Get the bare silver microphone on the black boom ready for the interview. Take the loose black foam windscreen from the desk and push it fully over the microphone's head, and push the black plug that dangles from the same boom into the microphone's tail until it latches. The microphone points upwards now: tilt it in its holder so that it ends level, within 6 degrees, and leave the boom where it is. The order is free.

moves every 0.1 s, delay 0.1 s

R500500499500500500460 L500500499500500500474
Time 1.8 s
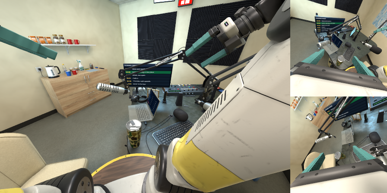C528 R555513368445567549583544534110e538488269 L421506340553556563578496438110e440493234

R498502501501500500460 L501502501500500501500
R494506504502499500460 L502505506500501504500
R487514509504498499500 L504511514499502508500
R479522516506498499460 L506518524498504512500
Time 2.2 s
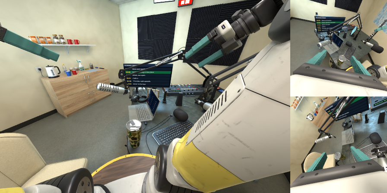C528 R552517371444566550583542537072e538488268 L422509344551560562577501437084e440492235

R472529522508498499472 L507524532497504516500
R467534526509497499500 L507527537497504519500
R465536528509496499500 L508529540497505521500
R465537528510496498500 L508530543497506521500
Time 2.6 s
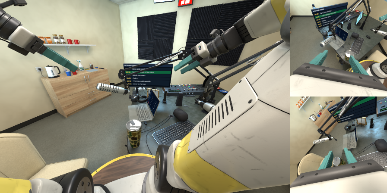C528 R538531383443560555581536546044e539489266 L425521360536575555570518430084e438488245

R465537528510497498500 L508530543497505521500
R464537528510497499500 L508529543497505522500
R465537528510496499500 L508528543498505522500
R466536527509497498500 L508529543498505522500
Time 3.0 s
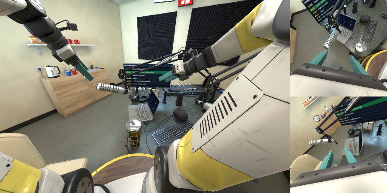C528 R522548396440553560579526555044e542488273 L429534380514586549554534424084e436485261

R466536527509497498500 L507528543497505521500
R465536528510496499500 L506527542497505521500
R464537529510496499500 L506525539498505520500
R464537528510497498500 L506521535498504517500
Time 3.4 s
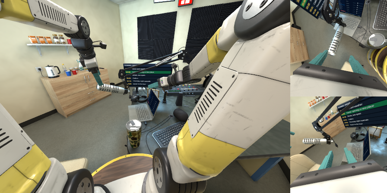C528 R507565409438546563576517563044e543486291 L432547399490589544535545418084e433485281

R465537528510497498500 L504515526499503513500
R465537528510497499500 L503510516500502509500
R466534526510497499500 L502504508500501505500
R470531524509497499500 L500501502
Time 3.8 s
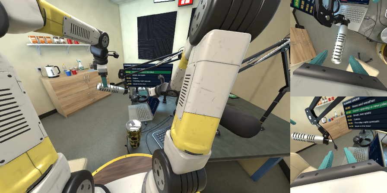C528 R491581421435539566573506568044e535488318 L433552407479588543526547416084e433487291

R477523519507498499500
R485514512505499500500
R492507505
R497502501501500500500
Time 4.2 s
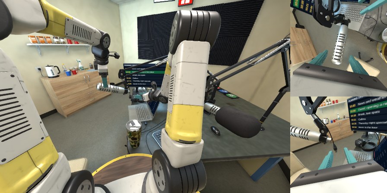C528 R484589427434534567571500570044e530493331 L433552407478588543525548416084e433487291

hold
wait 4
L500499498
L500499497
R500499498
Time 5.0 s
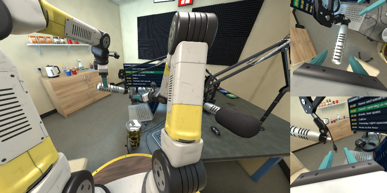C528 R484589427434534567571500570044e530493331 L433552407478588543525548416084e433487291

hold
hold
R500499499 L500500499
L499504501
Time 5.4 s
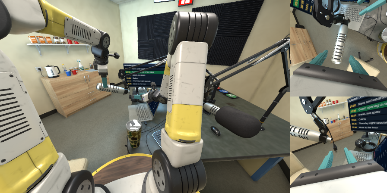C528 R484589427434534567571500570044e530492331 L433552407478588543525548416084e433487291

L497510504
L494520508
L492527512
L492528513
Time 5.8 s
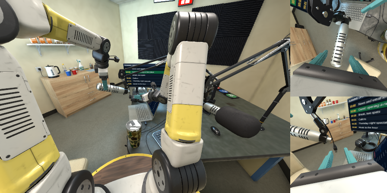C528 R484589427434534567571500570044e530492331 L431560411478588543525547416084e432488295

L492526511
L494521509
L496517507
L497511504
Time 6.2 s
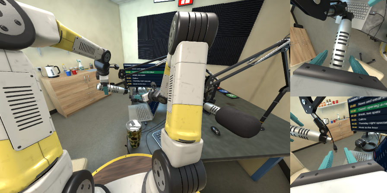C528 R484589427434534567571500570044e530492331 L428570416478588543526547416084e431490301

L498506502
L499502500
hold
hold
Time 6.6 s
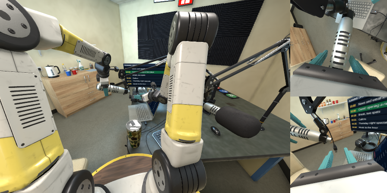C528 R484589427434534567571500570044e530492331 L428572417478588543526548416084e431490302

L500499499500500501460
L500499499500500501460
L500499499500500500460
L500499499501500500460
L500499499501500500460
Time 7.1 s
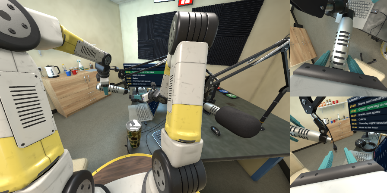C528 R484589427434534567571500570044e530492331 L428572417478588543525548416052e431490302

L500499499500500500490
L500499499500500500490
L500499499500500500490
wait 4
L500501499501500499500
L500503499502500497500
L501508499504500494500
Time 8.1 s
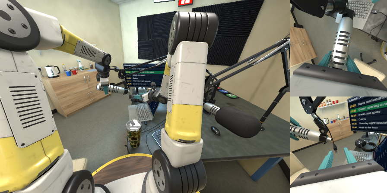C528 R484589427434534567571500570044e530492331 L428573417479588544526548416052e431490302

L501511499505500492500
L502512499505499492500
L502513500505499492500
L502513500505499491500
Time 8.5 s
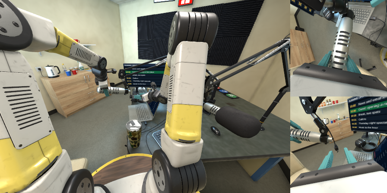C528 R484589427434534567571500570044e530492331 L428578417490586550532550420052e429490300

L503513501505499491500
L504513501505499491500
L504513501505500491500
L505512501505500492500
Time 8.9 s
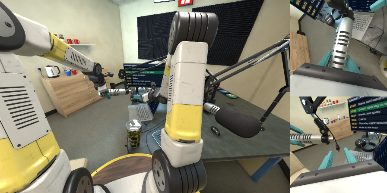C528 R484589427434534567571500570044e530492331 L430584418501582557538552424052e425490299

L504511501504499493500
L504508501503499494500
L502505500502499496500
hold
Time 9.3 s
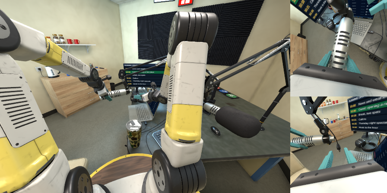C528 R484589427434534567571500570044e530492331 L431587419508579561543552426052e422491300

L501501499
hold
hold
hold
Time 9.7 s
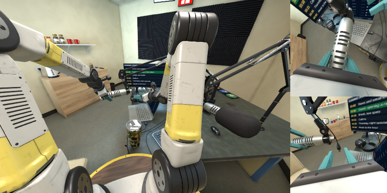C528 R484589427434534567571500570044e530492331 L431587419508579561543552426052e422491300

hold
hold
hold
R497501502
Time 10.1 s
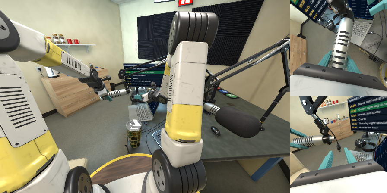C528 R484589427434534567571500570044e530492331 L431587419508579561543552426052e422491300

R493504506
R487508512
R483510516
R481511518
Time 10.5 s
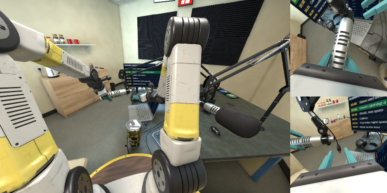C528 R479592432434534567571500570044e527495338 L431587419508579561543552426052e422491300

R481511517
R484509515
R487506513
R488505512
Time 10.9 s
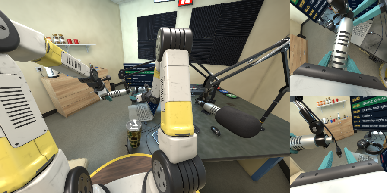C528 R471596440434534567571500570044e522500345 L431587419508579561543552426052e422491299

R488505510
R491503507
R496502504
R499500502
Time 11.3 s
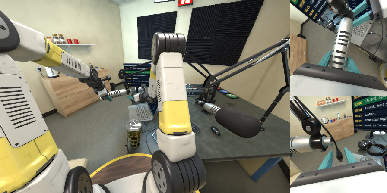C528 R467598443434534567571500570044e519502348 L431588419508579561543552426052e422491299

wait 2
R501500498500500500460
R501500499500500500460
R501499499500500500460
hold
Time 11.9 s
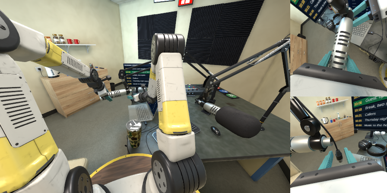C528 R467598444434534567571500570033e519502348 L431588419508579561543552426052e422491299

R500499499500500500478
hold
hold
hold
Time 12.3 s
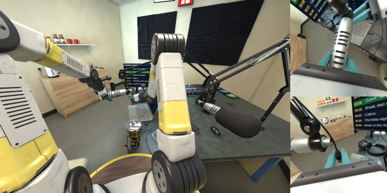C528 R467598444434534567571500570020e519502348 L431588419508579561543552426052e422491299

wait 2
R501498499498500503500
R502496499496500507500
R503493500493500513500
R502490500490500518500
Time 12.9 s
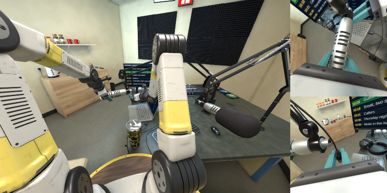C528 R468597444431531565571512569020e521503350 L431588419508579561543552426052e422491299

R503489501489500520500
R503489500488499521500
R504488500488499521500e509510512
R504487501488500521500
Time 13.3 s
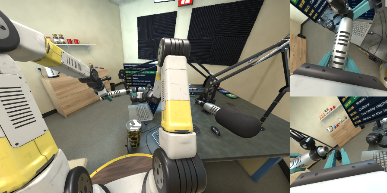C528 R469592444423520560561546564020e527506354 L431588418508579561543552426052e422491299

R504488501488500521500
R505487501489500522500
R504487501488500522500
R503489501488500521500
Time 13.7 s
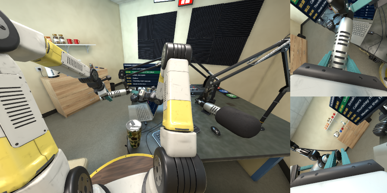C528 R471587445419504558541575552020e531510358 L431588418508579561543552426052e422491299

R502490500489500520500
R501491499489500519500
R500492499490500518500
R500493499491500517500
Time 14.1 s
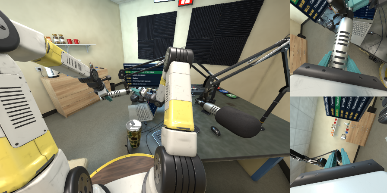C528 R471583446420490559517591538020e535514362 L431588418508579561543552426052e422491299

R500494499491500516500
R501494499492500514500
R501495499493500512500
R500495498494500512500e499506506
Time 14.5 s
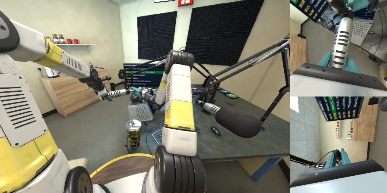C528 R471581446423480560496596526020e537517364 L431588418508579561543552426052e422491299

R500496499495500509500
R500497499497500505500
hold
R500499499500500501500
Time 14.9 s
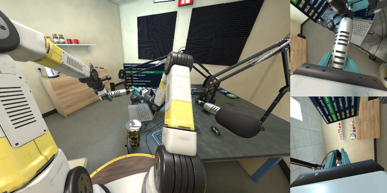C528 R472580446425477562487597521020e536518365 L431588418508579561543552426052e422491299

hold
hold
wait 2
R499499498
R498499497
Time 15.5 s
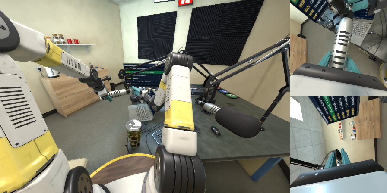C528 R471580446425476562486597521020e536518365 L431588418508579561543552426052e422491299

R497499497
R496499497
R495499496
R496499496
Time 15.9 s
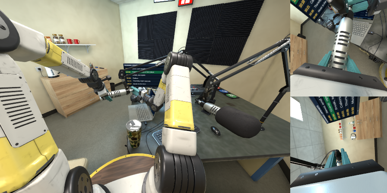C528 R470580445425476562486597521020e536518365 L431588418508579561543552426052e422491299

R496499496
R496499497
R497499497
R496499497
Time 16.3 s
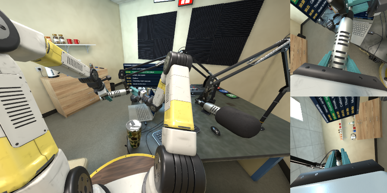C528 R469580444425476562486597521020e535518365 L431588419508579561543552426052e422491299

hold
hold
R498499498
R499499499
R500499500
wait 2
R500499500500500500518 L500499499500499499532
hold
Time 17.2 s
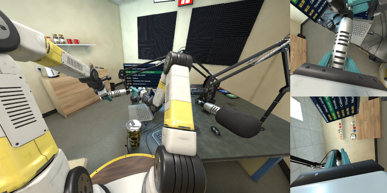C528 R469580444425476562486597521020e535518365 L431588419508579561543552426052e422491300

hold
hold
hold
L500500498500500500500
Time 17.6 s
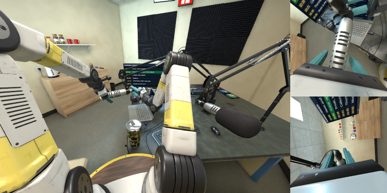C528 R469580444425476562486597521038e535518365 L431588419508579561544552427084e422491299

R502500497 L500498497
R506501494 L499493494
R512503489 L498487489
R519505484 L498480484
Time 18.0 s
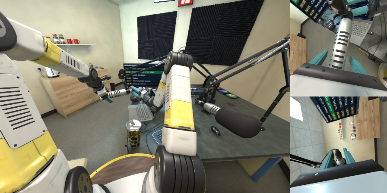C528 R471581442425476562486597521038e537518364 L431585416508579561544552427084e423490296

R524510480499498498540 L497474478
R526515477498495495540 L495471472
R526521478497492490540 L491475468
R524528480495489484540 L487483465500499500500
